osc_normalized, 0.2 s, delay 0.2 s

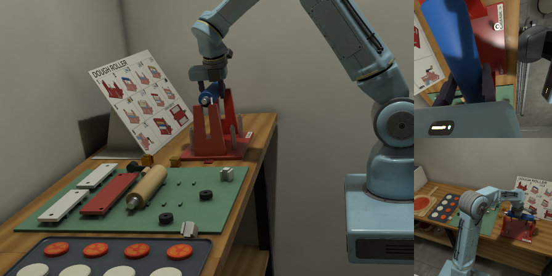R 519 -215 162, 1 -25 -97, -100 -2 0, 43. Base. Camera 189 1203 469, 25 -93 -29, -97 -23 -11

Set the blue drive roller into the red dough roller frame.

[0.004, 0.002, -0.031, 0.000, 0.000, 0.000, 0.03, 0.000, 0.000, 0.000]
